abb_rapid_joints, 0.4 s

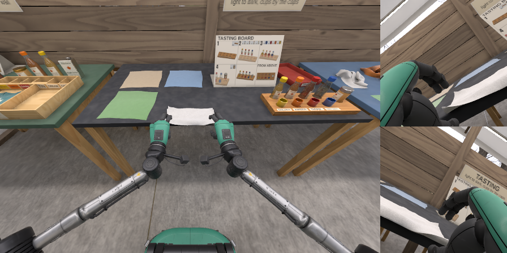R joints 12 34 -38 114 -59 -36 93, 553 -100 30, 79 19 -58, 59 0 81, 50, tips 15 14 125, 23 79 125, 6 79 125, -10 40 66, -21 39 59. L joints 20 36 -49 113 -59 -51 91, 551 97 30, 81 -4 -58, -58 -1 -81, 50, tips 15 -14 124, 23 -79 125, 7 -79 125, -10 -40 66, -22 -39 60. Torso joints 220. Base. Head 0 38. Camera 152 0 449, 68 0 -73, 0 -100 0
T_ROB_R: MoveAbsJ [12.3,34.1,-38.4,113.5,-59.0,-35.7,92.6], vmax, fine, tool0;
T_ROB_R: g_MoveTo 49.9;
T_ROB_R: Set_thumb [14.9,14.4,124.6];
T_ROB_R: Set_index [23.4,79.4,125.2];
T_ROB_R: Set_middle [6.1,79.2,125.4];
T_ROB_R: Set_ring [-9.6,40.1,65.9];
T_ROB_R: Set_little [-21.4,39.4,59.4];
T_ROB_L: MoveAbsJ [20.1,35.5,-49.4,113.1,-59.0,-51.0,90.6], vmax, fine, tool0;
T_ROB_L: g_MoveTo 49.9;
T_ROB_L: Set_thumb [14.6,-14.4,124.2];
T_ROB_L: Set_index [23.4,-79.3,125.2];
T_ROB_L: Set_middle [6.5,-79.4,125.5];
T_ROB_L: Set_ring [-9.8,-40.4,65.9];
T_ROB_L: Set_little [-21.5,-38.7,59.5];
Set_torso [219.7];
Set_base [0.0,0.0,0.0];
Set_head [0.0,38.1];

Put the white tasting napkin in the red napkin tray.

T_ROB_R: MoveAbsJ [9.7,31.3,-38.0,107.6,-81.0,-33.8,109.8], vmax, fine, tool0;
T_ROB_R: g_MoveTo 49.8;
T_ROB_R: Set_thumb [14.5,13.7,124.8];
T_ROB_R: Set_index [23.4,79.6,125.2];
T_ROB_R: Set_ring [-9.6,40.0,66.0];
T_ROB_R: Set_little [-21.2,39.4,59.5];
T_ROB_L: MoveAbsJ [18.7,34.1,-51.0,107.2,-73.8,-50.8,102.6], vmax, fine, tool0;
T_ROB_L: g_MoveTo 49.8;
T_ROB_L: Set_thumb [14.7,-14.5,124.3];
T_ROB_L: Set_index [24.2,-80.0,125.5];
T_ROB_L: Set_middle [6.6,-79.9,125.5];
T_ROB_L: Set_ring [-10.0,-40.9,65.4];
T_ROB_L: Set_little [-21.3,-38.7,59.6];
Set_base [0.1,0.0,0.0];
